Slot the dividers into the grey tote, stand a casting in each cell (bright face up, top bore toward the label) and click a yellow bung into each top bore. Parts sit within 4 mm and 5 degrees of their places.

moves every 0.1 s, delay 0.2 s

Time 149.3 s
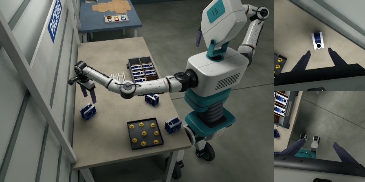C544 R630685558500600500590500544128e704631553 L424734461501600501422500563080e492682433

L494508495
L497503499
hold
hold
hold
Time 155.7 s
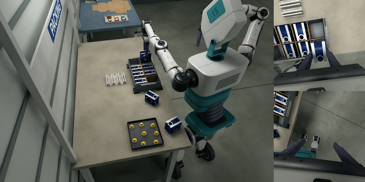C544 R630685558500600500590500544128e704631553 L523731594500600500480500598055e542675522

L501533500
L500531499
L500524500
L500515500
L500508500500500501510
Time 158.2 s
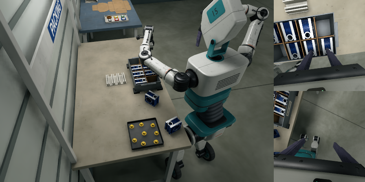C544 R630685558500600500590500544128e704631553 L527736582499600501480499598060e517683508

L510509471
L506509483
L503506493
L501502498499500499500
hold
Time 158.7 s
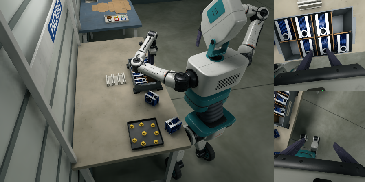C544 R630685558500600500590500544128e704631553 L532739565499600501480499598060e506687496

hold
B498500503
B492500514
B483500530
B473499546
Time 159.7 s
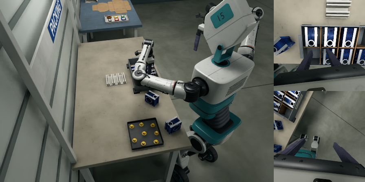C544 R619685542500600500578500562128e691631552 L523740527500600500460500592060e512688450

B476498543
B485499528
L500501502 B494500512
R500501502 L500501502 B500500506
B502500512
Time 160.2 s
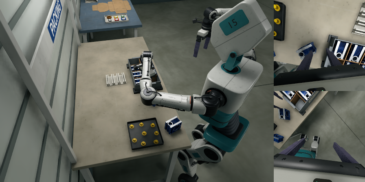C544 R614685528500600500567500574128e685631551 L521739498500600500446500584060e521688425

B502500522
B502500532
B502500541
R499500499 L500500499 B503501549
B503501556
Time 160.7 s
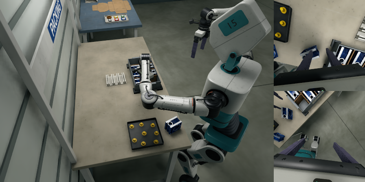C544 R608685527500600500562500578128e677631554 L517740491500600500440500580060e522688417

B504500563
B504500568
L500500500 B505500572
B505500576
B505500578
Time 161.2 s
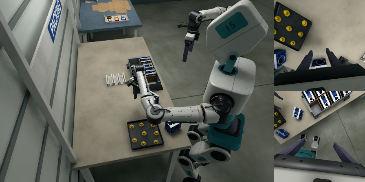C544 R588685517500600500543500590128e649631558 L508740461500600500424500565060e529688391

B505501579
B505501580
B505500579
B505500576
B505500573
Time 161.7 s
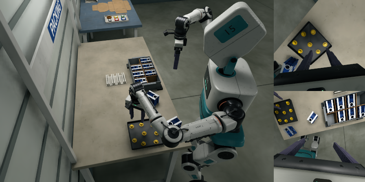C544 R566685498500600500514500599128e612631556 L505740421500600500408500539060e547688360

B504501569
B504501563
B504500556
B503500549
B502500542
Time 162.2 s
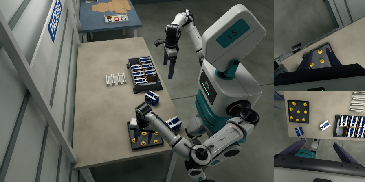C544 R550685473500600500485500599128e575631541 L515740382500600500401500510060e575688334

B502500534
R500500501 L499500501 B502500525
L499500501 B501500515
R500500501 L499500501
hold
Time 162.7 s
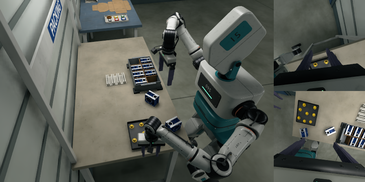C544 R546685461500600500472500596128e564631533 L523740366500600500400500498060e586688328

hold
L500500500
R500500500
hold
hold
R504500493500500500460 L503491498
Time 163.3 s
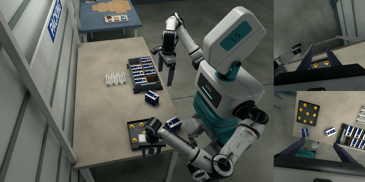C544 R546685461500600500471500596128e563631533 L523740366500600500400500497060e586688328

R508501483500499500460 L508483494
R514505471500498500460 L522481484e519485481
R519510461500497500500 L537485473e535484471
R523520455500494500473 L547490466
R523531455499493500500e493493459 L551496463
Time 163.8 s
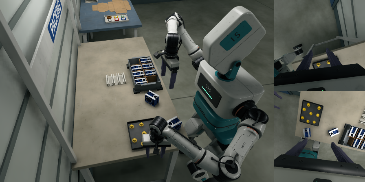C544 R550687451500600500470500595096e562629527 L530733361499600500400499497060e590684324

R519542461499493500500e491497462 L551499463
R516549468499492500500e488504465 L549500466
R512555476499492499500e485510469 L539500473
R508559483499492499500e484514472 L528501481
R504559489499493500500e485515475 L514501490
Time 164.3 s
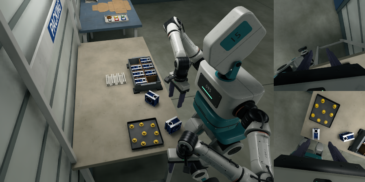C544 R560708430500600501457499590080e557626505 L556731341499600500400499497060e618683308

R503555493499495500500e487515478
R502543497499497500500
R500530499 L500500500
R500515500
hold
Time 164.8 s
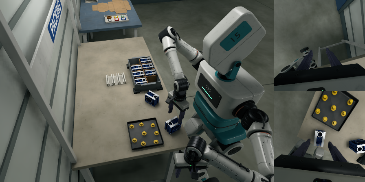C544 R563736425500600501448500586080e549634491 L561731337500600500400500497060e627683305

hold
R499500500
R499502500
R499510500
R500519499
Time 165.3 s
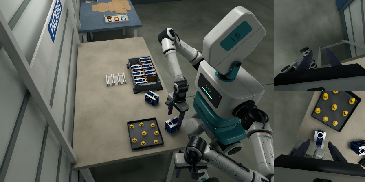C544 R562739426500600500448500586080e548635490 L561731337500600500400500497060e626683305

R500524499
R499524500e497507488
R500518500
R500510500499500500460
R500504500500500500460
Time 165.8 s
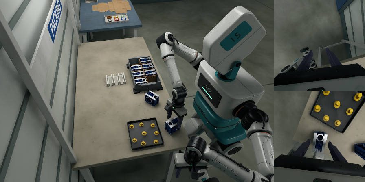C544 R562749425500600500448500586080e546639485 L561731337500600500400500497060e626683305

R500500500500500500460
R500499500500500500460
R500500500500500500460
R500500500500500500490
R500498500500500500490
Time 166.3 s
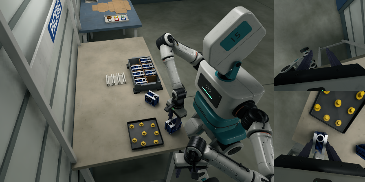C544 R562751425500600500448500586055e545640484 L561731337500600500400500497060e626683305

R500490500500501500490
R498479502500503500500
R491467509500510500500
R484459516500519500500e511481536
R476462524500530500500e514480541
R471470530500540500500e515484541
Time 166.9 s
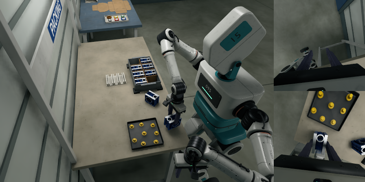C544 R558738429500600500463500593055e549634494 L561731337500600500400500497060e627683305

R470478532500544500500e515488537 L500500500
R471484533501545500500e513493533
R473489534501545500500e504505536
R474491535501544501500e496519542
R475494538501544501500e494528544
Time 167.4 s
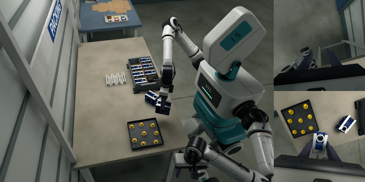C544 R543726447501600499543500590055e555630516 L561731337500600500400500497060e627683305

R476496539500545500500e497530544
R480498540500545500500e501530542
R483499541501544500500e506529539
R486499542501544500500e510530538
R489499544501545500500e514529537
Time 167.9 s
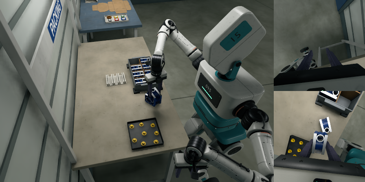C544 R533724467500600499594500535055e554643536 L561731337500600500400500497060e627683305

R493500545501545500500e518528535
R496500545501544500500e520530533
R499500545501544500500e523529530
R502500545501545500500e526529528
R505500547501545500500e529532526
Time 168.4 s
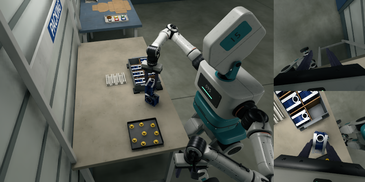C544 R529724492501600499587499452055e564660556 L561731337500600500400500497060e627683305

R506501549501543500500
R508503551501535500500
R510504552501526500500
R509506542501515500500
R506506527501506500500e518518505
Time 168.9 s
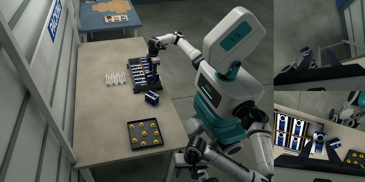C544 R533726519500600499529499404055e580680569 L561731337500600500400500497060e627683305

R503503513e509505502
Re503500501
hold
hold
R500504500
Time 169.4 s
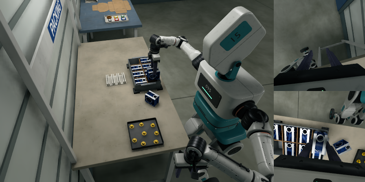C544 R536728529500600500520500402055e589691572 L561731337500600500400500497060e627683305

R501509501
R501516501500500501500
R500522500
R500529500
R500532500
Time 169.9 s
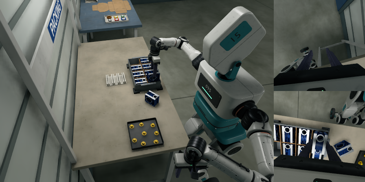C544 R536734529500600500520500402055e591692572 L561731337500600500400500497060e627683305

R500529500
R500522499e507498502
R500514499e505495502
R500508500500500500510e502496501
R500503500500500500505
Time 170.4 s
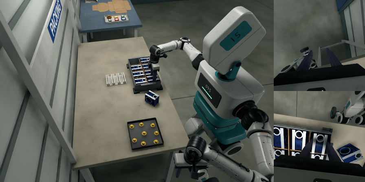C544 R536749529500600500520500402055e596694573 L561731337500600500400500497060e627683305

hold
hold
hold
hold
hold
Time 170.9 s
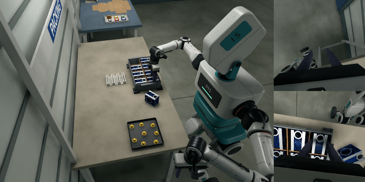C544 R536750529500600500520500402060e596693573 L561731337500600500400500497060e627683305

hold
R500492500
R500484500
R500476500
R499472497500500500520
R495476485500501500500
R491484472500505499500
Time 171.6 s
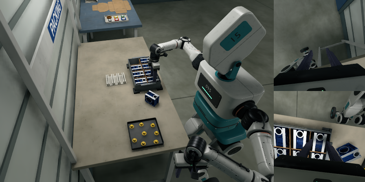C544 R536744529499600500520500402060e595692573 L561731337500600500400500497060e627683305

R488491461500517499500
R489496453500530500500
R493499450500537500500
R497500450499539500500e463471477
R501502451499538500500e467474477
